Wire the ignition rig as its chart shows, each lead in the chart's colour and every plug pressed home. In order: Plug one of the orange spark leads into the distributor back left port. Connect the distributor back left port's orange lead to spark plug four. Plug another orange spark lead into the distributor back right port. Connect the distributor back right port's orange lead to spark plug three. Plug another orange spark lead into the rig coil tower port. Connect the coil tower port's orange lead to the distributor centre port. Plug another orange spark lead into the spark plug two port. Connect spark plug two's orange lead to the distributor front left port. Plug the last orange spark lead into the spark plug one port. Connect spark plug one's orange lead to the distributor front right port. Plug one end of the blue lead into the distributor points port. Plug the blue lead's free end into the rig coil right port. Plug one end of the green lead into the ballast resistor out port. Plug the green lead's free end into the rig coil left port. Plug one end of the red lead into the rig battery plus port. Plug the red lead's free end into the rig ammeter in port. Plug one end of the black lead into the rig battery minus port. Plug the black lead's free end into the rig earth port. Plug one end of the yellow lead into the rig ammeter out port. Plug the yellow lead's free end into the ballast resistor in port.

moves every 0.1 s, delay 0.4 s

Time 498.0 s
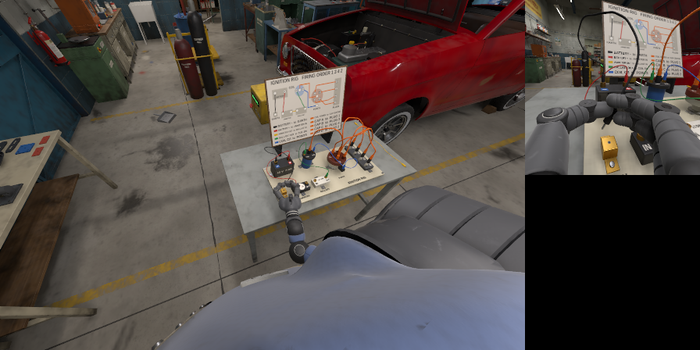C552 R530691391494504600600500506000t500489659i515500657m485511661e626667247

hold
hold
Rt500516489i500492495m500483491
hold
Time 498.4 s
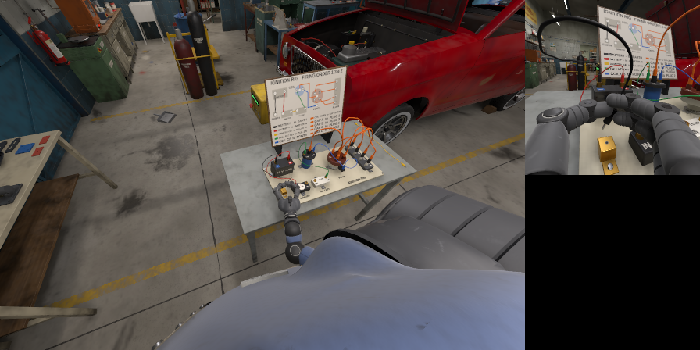C552 R531693392497500600600500503000t500489659i515500657m485512661e621670246

R499500500
hold
hold
hold
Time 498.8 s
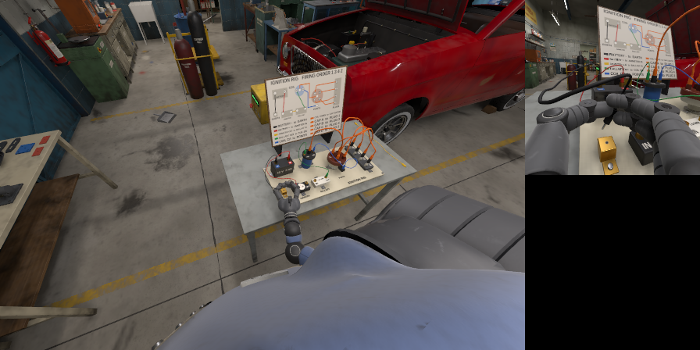C552 R531693392497500600600500503000t500489659i515500657m485512661e620670246

hold
hold
R498500499502503495500
R497502500504506489500
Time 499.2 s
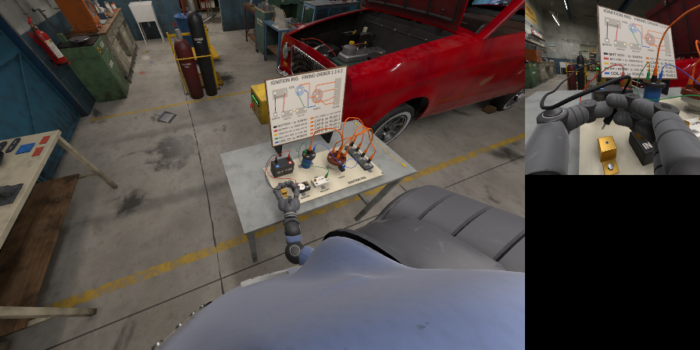C552 R531693392497500600600500503000t500489659i515500657m485512661e620670246

R495503501505508485500
R495503501505508483500e473514504
R495505501504508483500e476512505
R496505501503507484500
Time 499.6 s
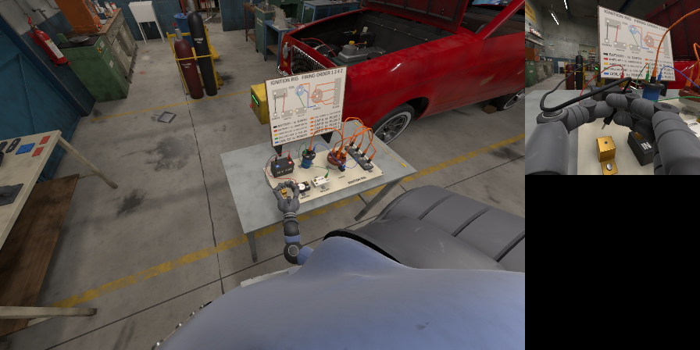C552 R531693392500498600600495500000t500489659i515500657m485512661e619671245

R497505500503506487500
R498505500502505489500
R498507500501503493500
R499508499501502496500
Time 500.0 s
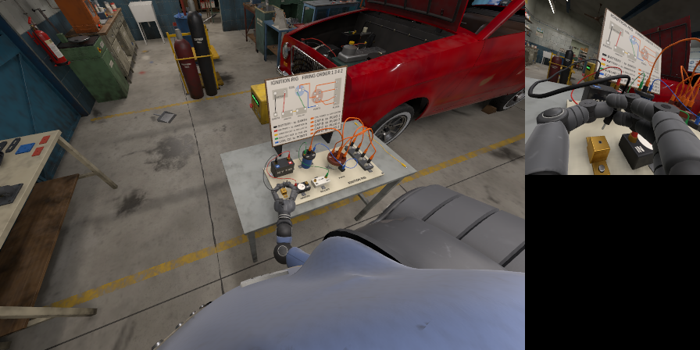C552 R530695393509491599595472488000t500489659i515500657m485512661e608676246

R499505499
R499501499
hold
hold
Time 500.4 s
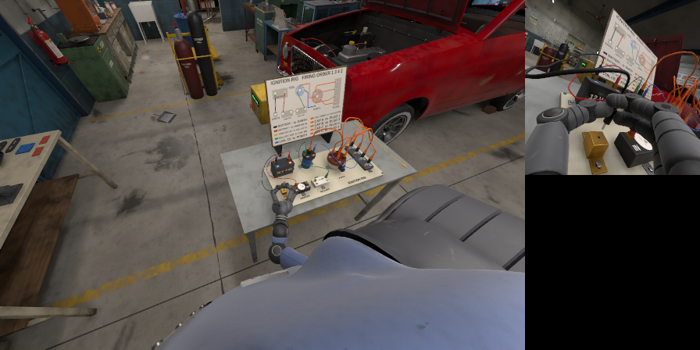C552 R529699394513486598590460482000t500489659i515500657m485512661e601679247

hold
hold
R500502497
R500505496
R500504499
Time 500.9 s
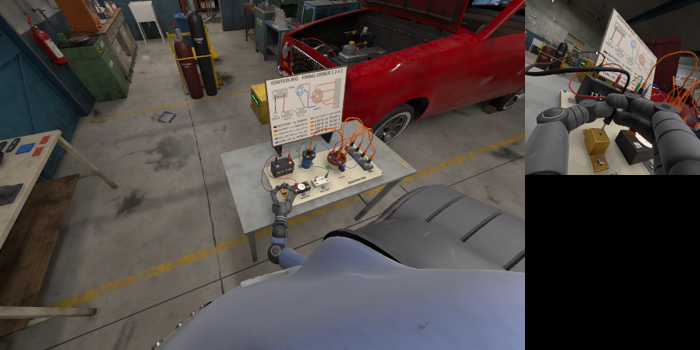C552 R529700394514486598590459481000t500489659i515500657m485512661e600680247

R500502502
R501501503
R501501502
R501501501
R500501499
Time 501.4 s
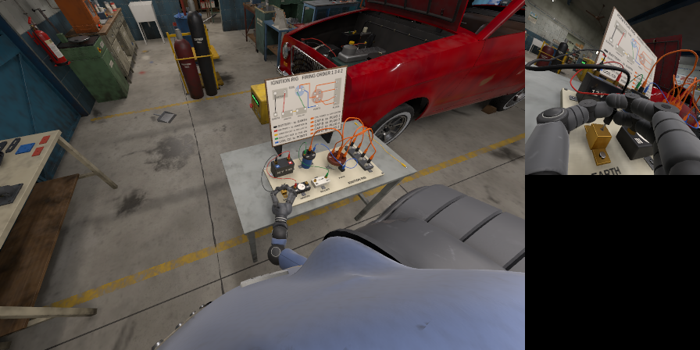C552 R529702393514486598590459481000t500489659i515500657m485512661e600680247

R499502498
R499504498
hold
hold
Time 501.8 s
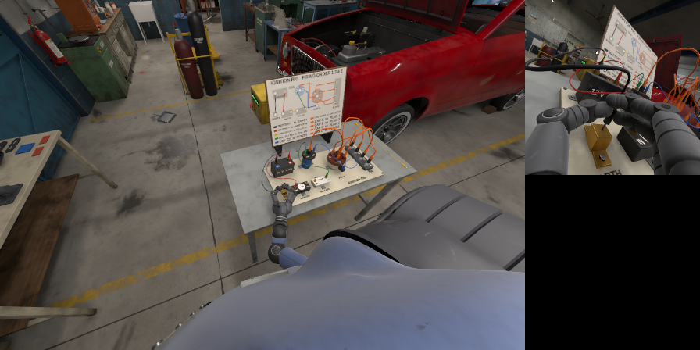C552 R530702394514486598590460481000t500489659i515500657m485512661e599680248

hold
R500502498
R500504498
hold
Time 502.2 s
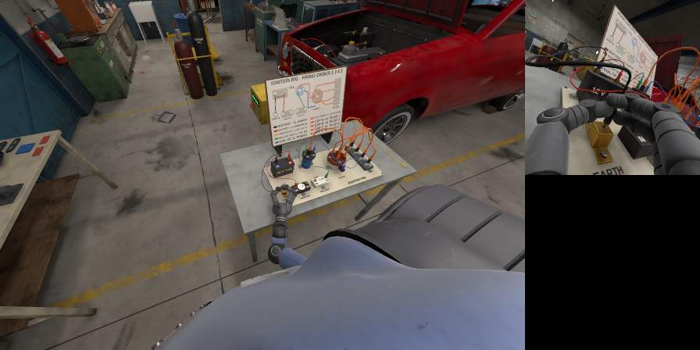C552 R530703394514486598590460481000t500490659i515500657m485512661e599680248

hold
hold
hold
hold
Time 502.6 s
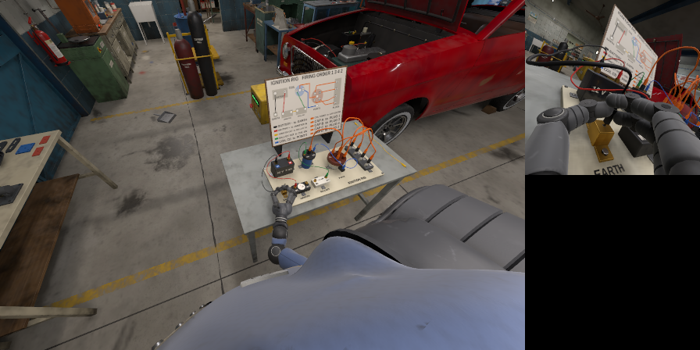C552 R530704394514486598590460481000t500490659i515500657m485512661e599681247

R499504498
R499506498
R500508498e502500503
R500508499e502500503
R500509499
R500509499
hold
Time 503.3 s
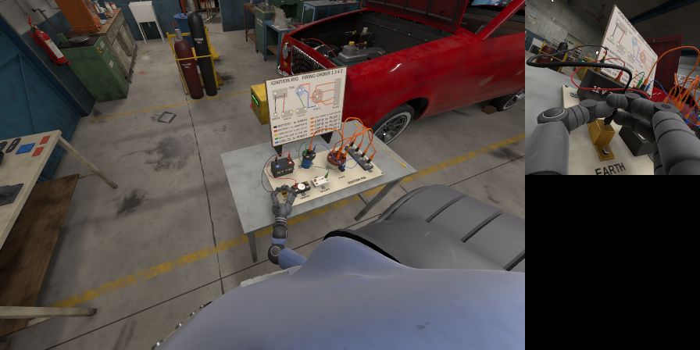C552 R529705394514486598590460481000t500490659i515500657m485512661e598681248

R500507498
hold
hold
hold
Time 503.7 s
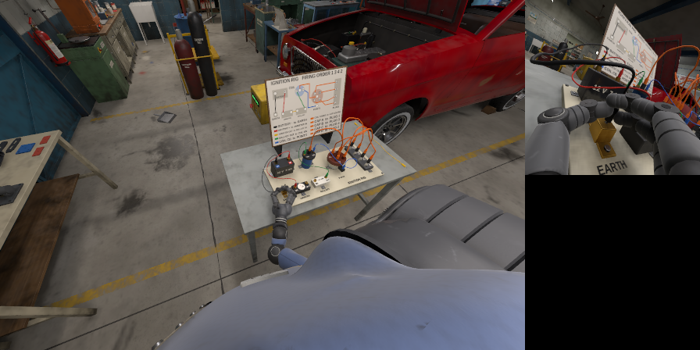C551 R530706395514486598590460481000t500490659i515500658m485512661e598681249

R500505499t500512492i500494496m500486493
Rt500504497i500498499m500495498
R500504499t500499500i500501500m500501500
Rt500498500i500502500m500502500
Rt500497500i500503500m500503500
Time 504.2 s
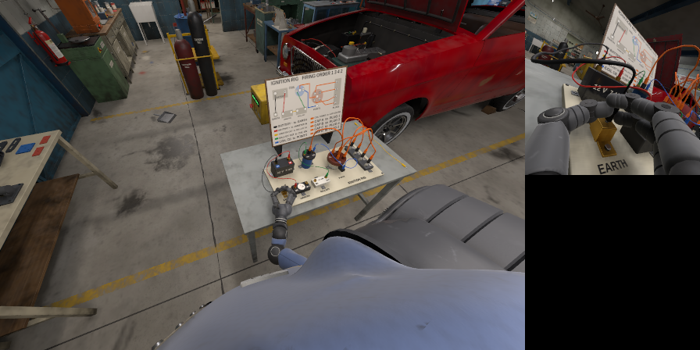C552 R530706395514486598590460481000t500490659i515500658m485512661e598681249

R500500499t500496500i500504500m500504500
Rt500487501i500518501m500510499
Rt500490499i500522502m500507499
R500498499499500505500t500494499i500522503m500503499
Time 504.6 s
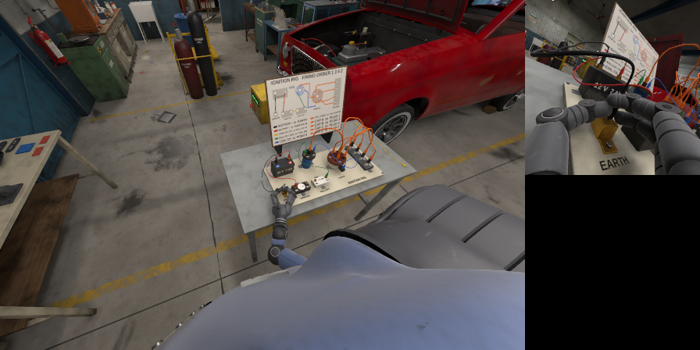C552 R529707394514486598590460482000t500488659i515501658m485514662e598681248

R501497500498499510500i500517503
R500496500498499514500t500501500i500504502
R501496499498499515500i500496501
R500496498497499517500i500493500
